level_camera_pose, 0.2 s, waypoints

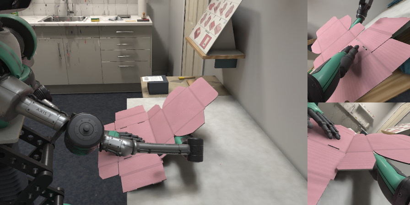R 98 622 818, -3 94 33, -9 -34 94, 29, tips 54 104 75, 27 143 97, 5 154 102, -18 145 97, -39 120 88. L -131 654 852, 37 93 -6, -93 37 -2, 33, tips 55 -104 75, 27 -145 94, 3 -159 94, -19 -148 91, -40 -124 82. Base. Camera 1415, 0 43 90, 100 -1 0
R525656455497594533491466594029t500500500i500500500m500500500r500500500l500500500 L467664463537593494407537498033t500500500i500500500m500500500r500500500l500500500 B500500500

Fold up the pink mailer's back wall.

R520653454496595530486470594028t498501499m500499500l499503496 L467666463532594493405532499018t501501500i500502503m503511512r502506508l500500501
